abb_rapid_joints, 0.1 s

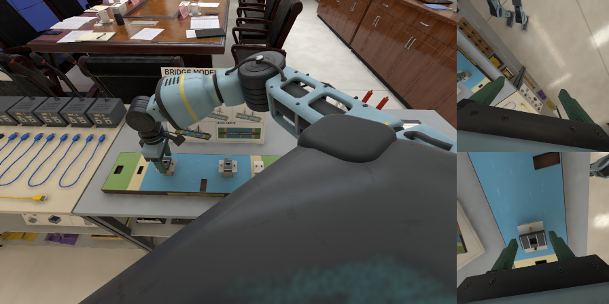R joints 104 18 -106 74 91 -72 6, 548 -96 888, 0 1 -100, -77 63 0, 64. L joints 127 65 -79 121 -67 109 -119, 358 303 1181, 0 0 -100, 0 100 0, 110. Torso joints 475. Base. Head -38 51. Camera 126 -47 1389, 50 -39 -78, -61 -79 0
T_ROB_R: MoveAbsJ [103.6,17.7,-105.9,74.1,91.5,-72.5,5.9], vmax, fine, tool0;
T_ROB_R: g_MoveTo 63.7;
T_ROB_L: MoveAbsJ [126.6,64.5,-79.2,120.8,-67.4,109.5,-118.9], vmax, fine, tool0;
T_ROB_L: g_MoveTo 110.0;
Set_torso [474.8];
Set_base [0.0,0.0,0.0];
Set_head [-37.9,51.1];

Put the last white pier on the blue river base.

T_ROB_R: MoveAbsJ [106.4,19.8,-105.2,77.3,92.9,-74.4,6.4], vmax, fine, tool0;
T_ROB_L: MoveAbsJ [126.7,64.5,-79.1,120.9,-67.3,109.5,-118.8], vmax, fine, tool0;
Set_base [-0.2,-0.1,0.0];
